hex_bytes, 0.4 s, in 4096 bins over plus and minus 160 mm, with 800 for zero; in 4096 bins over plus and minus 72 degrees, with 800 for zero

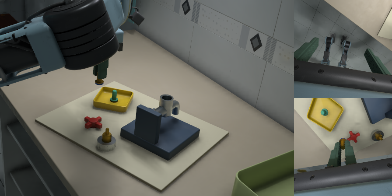R -67 470 961, 0 100 0, 57 0 -82, 11. L -393 313 1076, 0 100 0, 81 0 -59, 110. Base. Camera 603, 5 48 87, 100 -10 0

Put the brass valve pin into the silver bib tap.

A82BA16DC800800800FEF800800800800800800000800800800
